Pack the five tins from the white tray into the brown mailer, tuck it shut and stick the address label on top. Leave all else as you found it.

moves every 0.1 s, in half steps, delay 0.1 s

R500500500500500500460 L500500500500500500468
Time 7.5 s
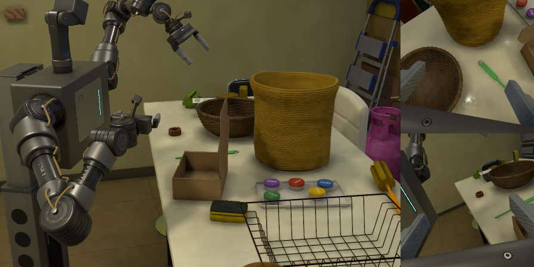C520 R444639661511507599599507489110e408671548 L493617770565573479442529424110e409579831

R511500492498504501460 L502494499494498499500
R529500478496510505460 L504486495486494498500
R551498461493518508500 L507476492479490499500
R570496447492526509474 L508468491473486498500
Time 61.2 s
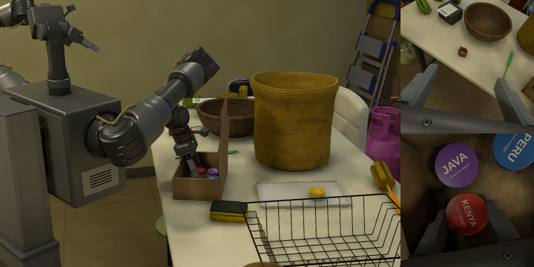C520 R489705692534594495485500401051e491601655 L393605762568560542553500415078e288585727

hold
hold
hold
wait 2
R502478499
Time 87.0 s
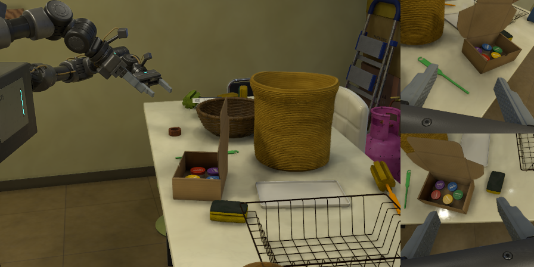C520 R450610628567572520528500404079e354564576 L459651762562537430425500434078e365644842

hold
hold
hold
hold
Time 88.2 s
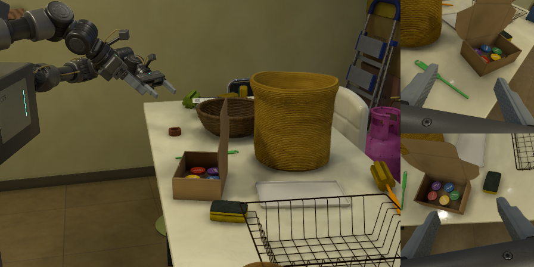C520 R450610627567572520528500404079e354564575 L459651762561537430425500434078e366644842

R540550503500480500500 L554494469498512507500
R558570504497474500500 L577494456498516511500
R571582504497468500500 L591496448500520513500
R575584503499466498500 L596498445500520510500
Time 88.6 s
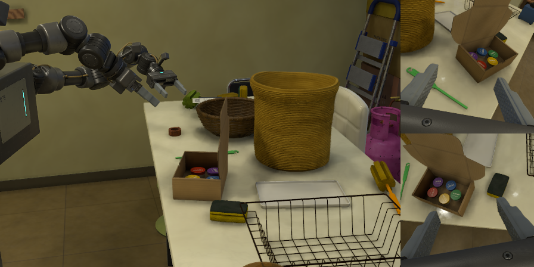C520 R459621628563572528543498410079e361571573 L472650755552539424419494441078e381649833

R574580502499468498500 L595500446503518508500
R571578504498468497500 L592502446508516507500
R568574504498468497500 L586506445511516504500
R564570502499470498500 L579514445512516503500e578410388
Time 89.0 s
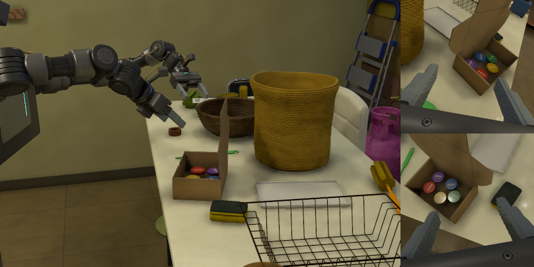C520 R474638629556572542563497422079e375583575 L491650744539544419412490453078e405643814

R560564503499474498500 L570518447515514504500e568398378
R548552501499480498500 L553514457516510501500e549410383
R540544503499482498500 L539512463517508500500e537424377
R535538503499484498500 L533514467518508497500
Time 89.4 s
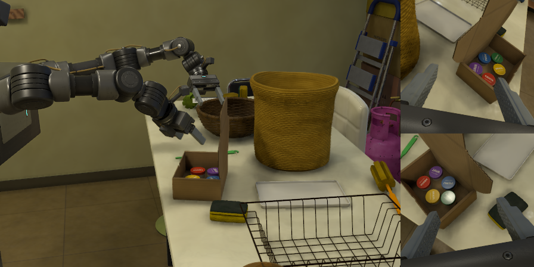C520 R487651629547572551577495436079e388597583 L505654732528553420408493462078e421620783

R532538503499484498500 L528512464522510496500
R533536500499486498500 L518520454529512495500
R526528501499490498500 L505522451532510496500
R513514500 L495522456529508495500
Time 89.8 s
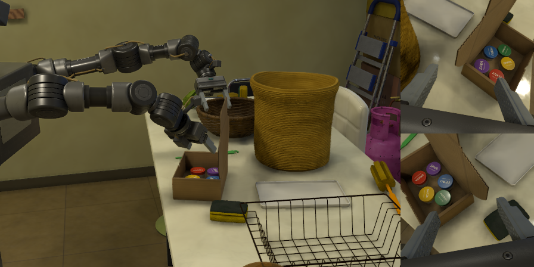C520 R493658630542572555582495443079e394603589 L508657725524565428405501469078e424615767

L491512474520504497500
R497496502500500500500 L492506489
hold
L501502502500500500500
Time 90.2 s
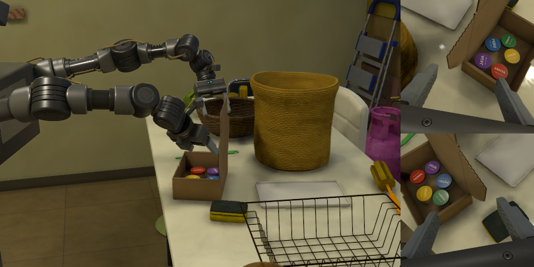C520 R494659630542572555583494444079e396605592 L507659720524572435404506472078e424613761

hold
hold
hold
hold
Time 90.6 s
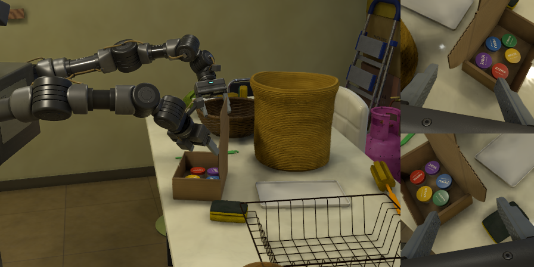C520 R494659630542572555583494444079e396605592 L508659720524572435404506472078e424613761

hold
R499498498 L500498500
Le501500492
hold
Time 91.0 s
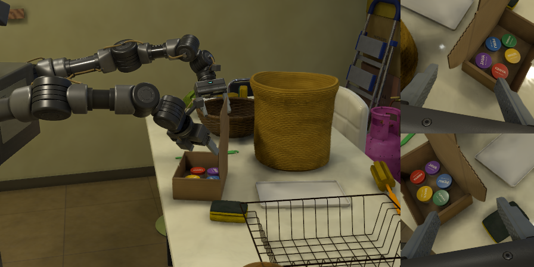C520 R494659630542572555583494444079e396605592 L508659720524572435404506472078e424613761

hold
hold
R506512511 L503512490
R513526520 L506526478
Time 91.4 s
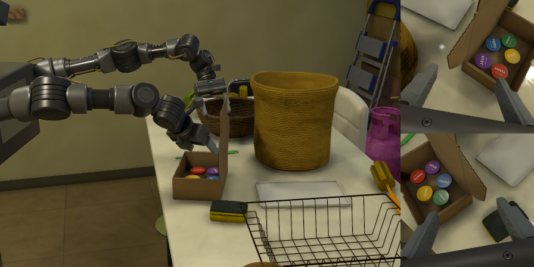C520 R494659630542572555583494444079e396605591 L508659720524572435404506472078e424613760

R520538530 L512538466501502502500
R523542530501500502500 L514542462
R521538527 L511538464
R516528521 L508530474
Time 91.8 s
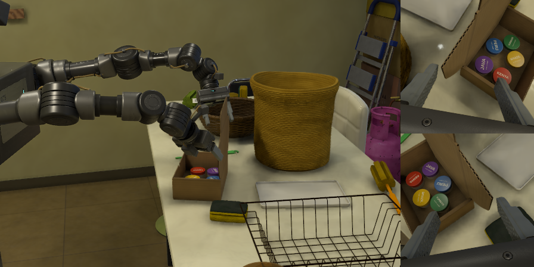C520 R498668636541573555583496444079e400613599 L510668712522573435404505473078e425619753

R508512514 L505512486
L500504497
hold
R499500498500500500460 L500500500500500500460
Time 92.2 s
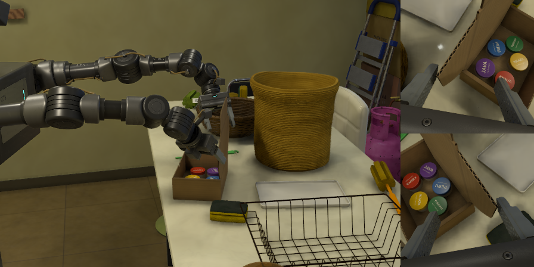C520 R499669638541573555583495444079e401614601 L511669710523573435404505473078e425621751

R500500500500500500460 L500500500500500500460
R500500500500500500460 L500500500498500501460
R500500500500500500460 L500498500498500501460
R498498501500500500460 L499498498500500500460
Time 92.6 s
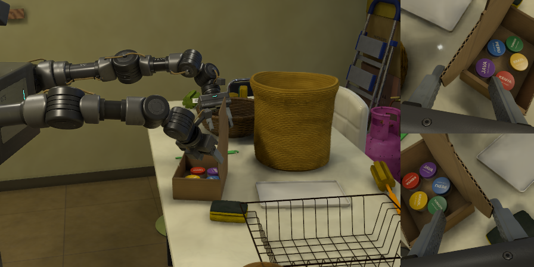C520 R499669638541573555583495444055e401615601 L511670711522572435404505472054e425621751

R498500501500500500460 L499498498502500499460
R498498501500500500467 L499498498500500500468
hold
L500500503
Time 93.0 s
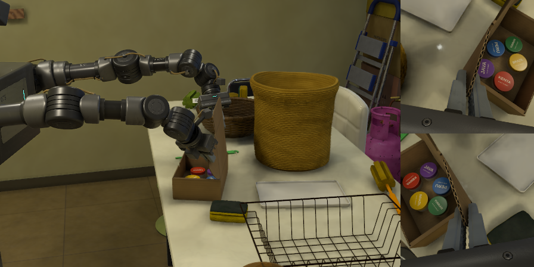C520 R499669639541573555583495445003e401614601 L511669710522573435404505473002e425621751

hold
hold
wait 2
Le500496517
Le499492526
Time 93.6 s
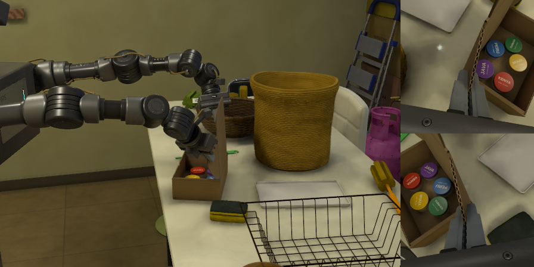C520 R499669639541572555583495445002e401614601 L510669710522572435404505473002e425621752

R500502497500506500500 L501502504500494500500e498490534
R497502500500516500500 L498504504498486501500e495488554
R494502502500526500500 L492506503498476501500
R491502504503532500500 L488506501498468501500
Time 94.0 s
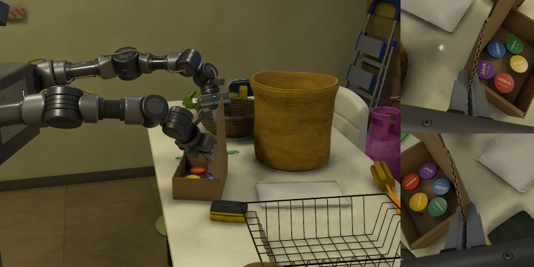C520 R499669639545572553579495439002e400612597 L510669709526572436406505467002e425618763

R490502507503536500500 L487506500498464501500
R490502507503540500500 L486504498498460501500
R490502507503540500500 L485504496498460501500
R492502509503538500500e497480502 L486504495498460501500
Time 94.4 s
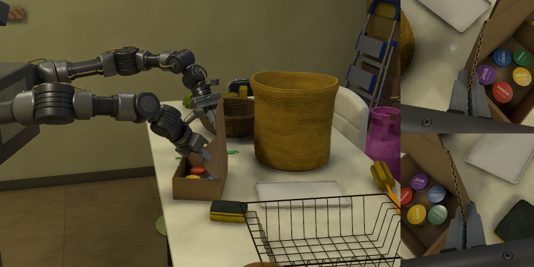C520 R497669641556571542564495423002e397609592 L508669709540571442415505447002e423621776

R492502509503538500500 L488504494498462501500e498518517
R493502510503538500500 L488504494497462502500
R493502510503538500500 L488504491497462502500
R494502512503538500500 L490504490498462501500
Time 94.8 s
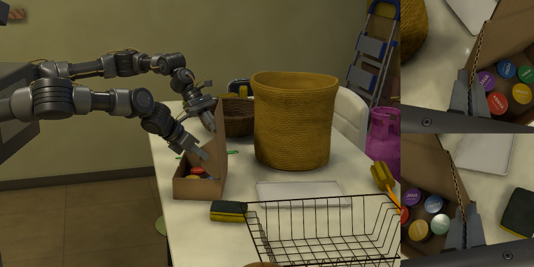C520 R495670643567569527541496409002e396606593 L505669707555570454433504426002e422624781

R494502512503538500500 L490504490498462501500
R495502514503538500500 L492504489498464501500
R497502512503538500500 L490504487496464501500
R497502512503538500500 L492504486496462501500
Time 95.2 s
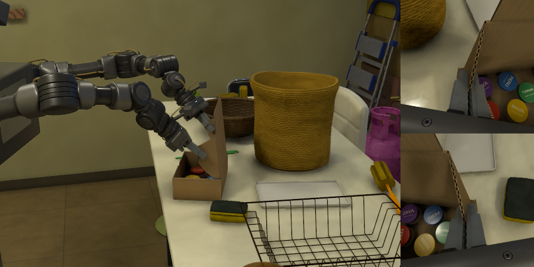C520 R494670646573568509515498401002e398604600 L504670705566568469456503410002e423625777

R497502512503538498500 L492506486497464500500
R494506512502536493500 L488508487495466494500
R490510513501530484500 L484512489494472485500
R483516510499518476500 L479518496493482475500
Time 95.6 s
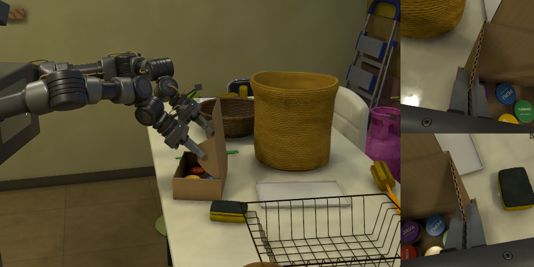C520 R493670649575565491488500401002e401605612 L502670702574566486481500402002e425625768

R478520507497508470500 L476522498494492469500
R476522505495502466500e506520505 L476526501495498466500
R476524505493502468500 L476528501495502466500
R479526506493500468500 L477530503493502465500e494514535
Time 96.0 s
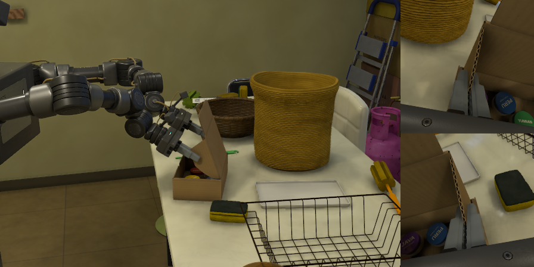C520 R489674650587546483480502402002e403609614 L498673702588546490490499401002e425632772

R482526506493500468500 L477532500495500466500e498484507
R484528505493500468500 L480534500494500469500e507458477
R485528504494500469500 L483534500495500471500e508446444
R488526504495498474500 L486530501498502474500e508456424
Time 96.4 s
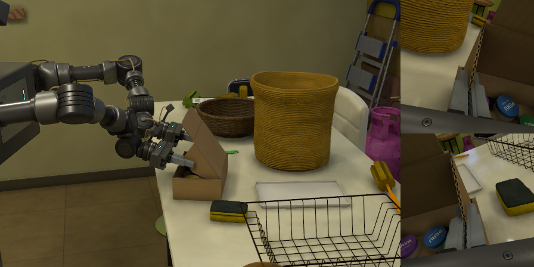C520 R485679651596522481480503402002e405618617 L494678702597521489489496401002e424629773

R492520503496498481500 L490526503498500481500e505472424
R495510504497500490500 L494518502498500491500e501490452
Le500500487
R500500503498500501500
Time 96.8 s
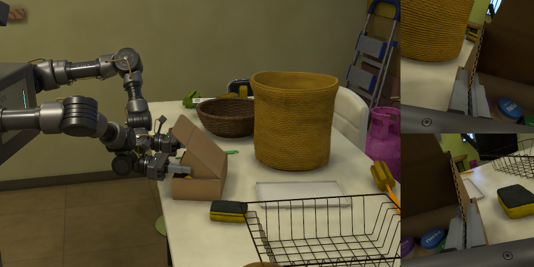C520 R483683651598505481481504402002e406627620 L492682702599504488488496401002e425620758

hold
R500502503 L498508501502500503500
hold
hold
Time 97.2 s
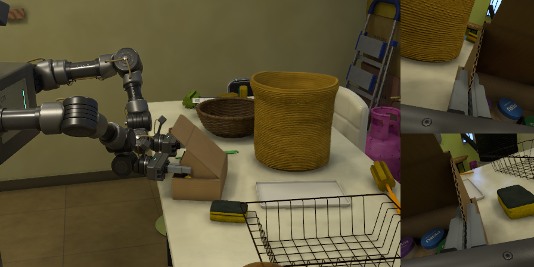C520 R483683651598504481481504402002e406627620 L492682703599504488488496401002e425620757

R500500503500500503516
hold
R500502503
hold
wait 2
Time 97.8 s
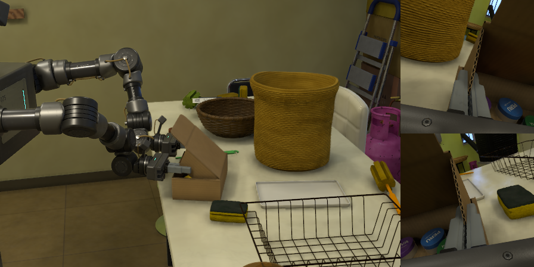C520 R483683651598504481481504402009e406627620 L492682703599504488488496401002e425620757

R501500502
hold
R490500503
R469500506
